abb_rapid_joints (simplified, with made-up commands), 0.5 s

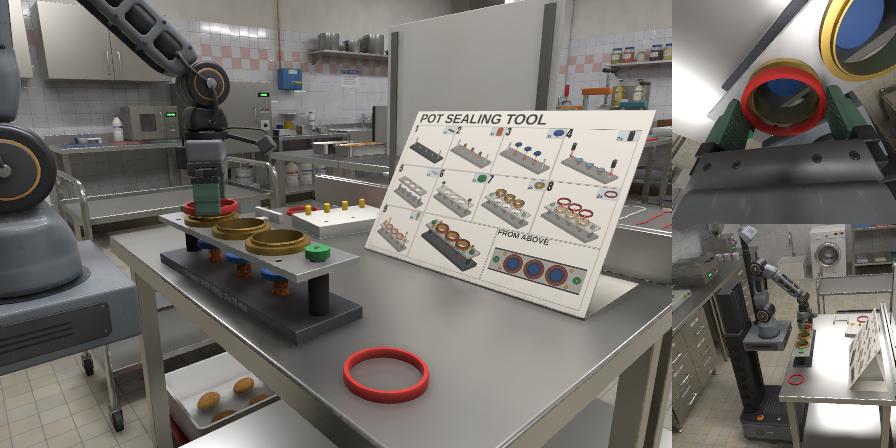R joints 6 -6 139 -1 47 24, 330 -28 124, -1 -1 -100, -49 -87 1, 88. Torso joints 519. Base. Camera 24 -754 273, 60 76 -24, 78 -62 -1
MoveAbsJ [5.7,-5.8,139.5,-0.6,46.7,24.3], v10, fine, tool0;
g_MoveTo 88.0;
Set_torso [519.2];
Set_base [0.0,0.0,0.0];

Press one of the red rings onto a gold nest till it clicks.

MoveAbsJ [5.8,-4.5,140.2,-0.6,44.7,24.2], v20, fine, tool0;
g_MoveTo 78.0;
